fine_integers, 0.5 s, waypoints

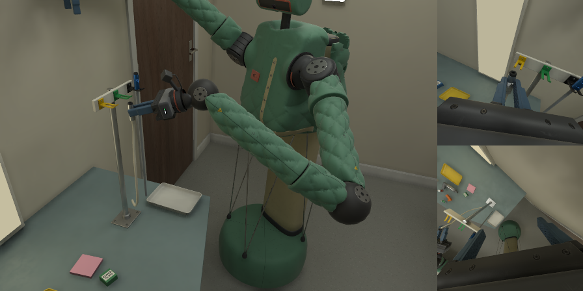R 841 -206 744, 0 0 -100, 0 -100 0, 110. L 799 176 517, 76 -58 -29, -60 -80 2, 16. Camera 1103 1029 920, -50 -70 -50, -83 56 4
84052,-20582,74371,31395,-12,-27,11000,79944,17619,51674,21417,-6921,15702,1561

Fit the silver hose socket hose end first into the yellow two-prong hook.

84069,-20582,74356,31406,-12,-12,11000,79961,17543,52312,20999,-7305,16063,4
